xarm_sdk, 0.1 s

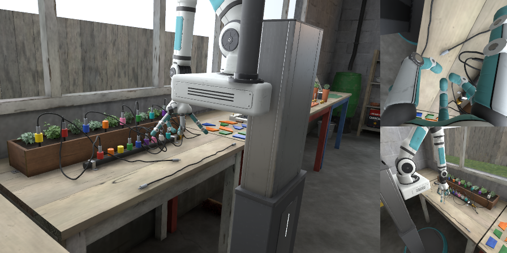R 341 -38 125, 0 1 -100, 84 -55 -1, 21, tips 0 -18 133, 113 -36 129, 11 15 133, -11 15 133, -111 -36 131. Base. Camera -383 826 455, 59 -77 -25, -78 -62 5
arm.set_servo_cartesian([340.8, -38.5, 125.5, -179.6, -0.4, 56.7])
arm.set_gripper_position(115)
arm.move_thumb(0.0, -18.4, 132.7)
arm.move_index(112.9, -36.3, 129.2)
arm.move_middle(11.4, 14.9, 132.8)
arm.move_ring(-11.1, 15.4, 132.7)
arm.move_little(-111.3, -36.2, 130.6)
base.move(0.0, 0.0, 0.0)

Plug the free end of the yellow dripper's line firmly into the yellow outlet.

arm.set_servo_cartesian([332.0, -58.0, 86.7, -180.4, -0.2, 55.7])
arm.set_gripper_position(114)
arm.move_thumb(0.0, -18.8, 132.6)
arm.move_index(113.2, -36.3, 128.9)
arm.move_middle(10.8, 15.6, 132.7)
arm.move_ring(-10.8, 15.0, 132.7)
arm.move_little(-112.6, -36.5, 129.4)
base.move(-0.1, -0.1, 0.0)
